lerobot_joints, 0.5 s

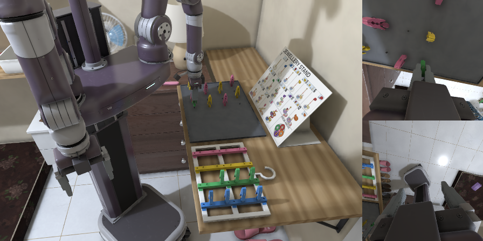R joints 21 24 1 148 1 7 -2, 280 -269 272, 1 0 -100, -34 -94 0, 94. L joints 90 14 88 77 -5 0 -35, 60 416 76, 0 1 -100, 77 -64 0, 11. Torso joints 887. Base. Camera 743 -407 802, -53 56 -63, 74 67 -3
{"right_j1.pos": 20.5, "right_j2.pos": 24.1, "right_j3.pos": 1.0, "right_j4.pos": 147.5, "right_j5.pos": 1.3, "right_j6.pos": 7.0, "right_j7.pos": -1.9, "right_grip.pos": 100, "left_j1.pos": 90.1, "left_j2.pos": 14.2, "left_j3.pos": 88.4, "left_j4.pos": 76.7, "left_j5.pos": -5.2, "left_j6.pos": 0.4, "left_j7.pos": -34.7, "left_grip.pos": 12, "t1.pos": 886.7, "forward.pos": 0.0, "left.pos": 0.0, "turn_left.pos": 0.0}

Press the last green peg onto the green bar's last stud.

{"right_j1.pos": 20.5, "right_j2.pos": 23.7, "right_j3.pos": 2.1, "right_j4.pos": 146.9, "right_j5.pos": 1.4, "right_j6.pos": 6.9, "right_j7.pos": -2.1, "right_grip.pos": 100, "left_j1.pos": 64.8, "left_j2.pos": 18.6, "left_j3.pos": 73.8, "left_j4.pos": 87.8, "left_j5.pos": 2.2, "left_j6.pos": -0.5, "left_j7.pos": -28.1, "left_grip.pos": 0, "t1.pos": 887.5, "forward.pos": 0.0, "left.pos": -0.1, "turn_left.pos": 0.0}
